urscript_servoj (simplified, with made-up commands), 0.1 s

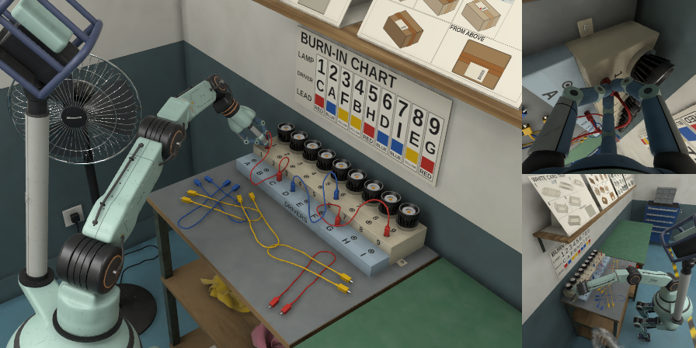R joints -34 51 40 -48 69 85, 683 277 94, 53 -38 -76, 58 -49 65, 4, tips 0 -3 143, 12 4 145, -13 6 145. Torso joints 119. Base. Camera -354 -1086 1161, 49 65 -57, 80 -60 0
servoj([-0.5970, 0.8897, 0.6900, -0.8326, 1.2109, 1.4916])
rq_move(248)
set_thumb([0.000, -0.003, 0.143])
set_index([0.012, 0.004, 0.145])
set_middle([-0.013, 0.006, 0.145])
set_torso([0.119])
set_base([0.000, 0.000, 0.0000])

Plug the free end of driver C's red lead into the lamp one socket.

servoj([-0.5966, 0.8953, 0.6828, -0.8325, 1.2113, 1.4898])
rq_move(244)
set_thumb([0.000, -0.005, 0.143])
set_index([0.014, 0.005, 0.145])
set_middle([-0.015, 0.007, 0.145])
